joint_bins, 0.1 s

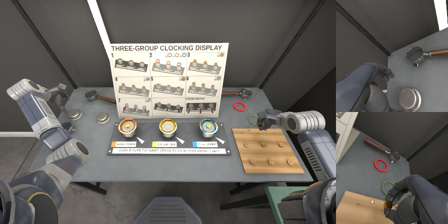R joints 93 52 -88 98 40 -62 21, 458 -441 84, 1 -1 -100, 96 -29 1, 10, tips 15 32 124, 24 58 126, 6 56 125, -10 43 56, -22 42 51. L joints 31 47 14 57 4 -70 -24, 583 534 92, 0 0 -100, -94 -34 0, 75, tips 15 -2 124, 24 -92 125, 6 -92 125, -10 -40 66, -21 -40 59. Torso joints 664. Base. Head 0 53. Camera 107 -1 659, 60 0 -80, 0 -100 0

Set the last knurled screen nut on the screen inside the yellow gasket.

124 131 126 135 134 127 125 0 128 128 128 128 128 128 128 128 128 128 128 128 128 128 128 128 128 128 128 128 128 128 199 128 128 128 128 128 128 128 128 128 128 128 128 128 128 128 127 128 128 128 128 128
